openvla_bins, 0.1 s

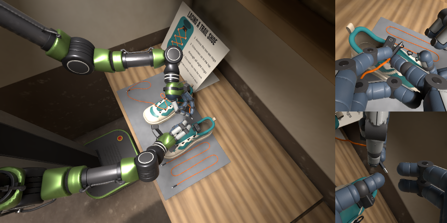R 78 39 629, 72 -65 24, 24 -9 -97, 15, tips 0 -16 129, 12 15 131, -12 15 131. L 89 5 661, 52 80 30, -70 60 -39, 0, tips 0 7 146, 12 -7 145, -12 21 97. Base. Camera 800, 0 -41 -91

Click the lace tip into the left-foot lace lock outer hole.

126 127 131 128 123 126 30 128 128 128 128 128 128 128 128 128 129 127 131 140 136 129 0 128 128 128 128 128 128 128 128 128 128 128 128
